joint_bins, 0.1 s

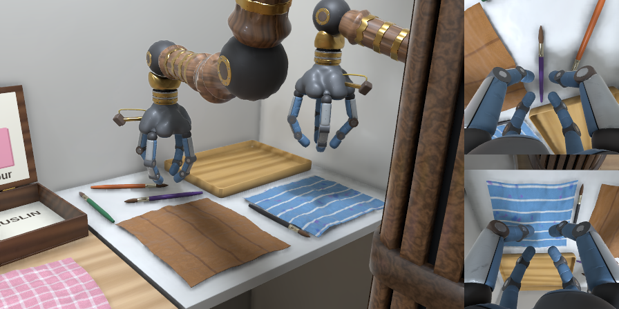R joints -8 -22 -2 127 0 -105 -35, 360 -190 177, 0 0 -100, 71 71 0, 45, tips 0 -32 179, 32 0 179, 0 32 179, -32 0 179. L joints -35 15 23 76 -6 -89 -142, 620 69 70, 0 0 -100, 91 42 0, 44, tips 0 32 179, 32 0 179, 0 -32 179, -32 0 179. Torso joints 623. Camera -353 691 516, 72 -62 -32, -64 -77 3

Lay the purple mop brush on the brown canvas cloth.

128 128 128 128 128 128 128 59 128 128 128 128 128 128 128 128 128 128 128 128 128 128 128 126 128 130 128 59 128 128 128 128 128 128 128 128 128 128 128 128 128
